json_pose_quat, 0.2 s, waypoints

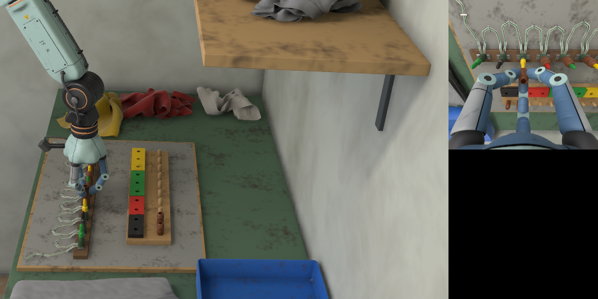R 450 -140 913, 1 0 -100, 51 86 0, 10, tips 0 -13 146, 11 8 146, -11 6 145. Base. Camera 556 -1575 1861, 13 86 -50, 99 -10 8
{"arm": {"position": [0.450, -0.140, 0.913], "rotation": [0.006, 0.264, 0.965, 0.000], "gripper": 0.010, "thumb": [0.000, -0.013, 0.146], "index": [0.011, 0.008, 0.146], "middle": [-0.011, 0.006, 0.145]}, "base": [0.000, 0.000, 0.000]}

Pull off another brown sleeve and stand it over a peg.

{"arm": {"position": [0.476, -0.137, 0.916], "rotation": [0.004, 0.263, 0.965, 0.000], "gripper": 0.000, "thumb": [0.000, 0.005, 0.136], "index": [-0.011, -0.007, 0.130], "middle": [0.010, -0.006, 0.130]}}
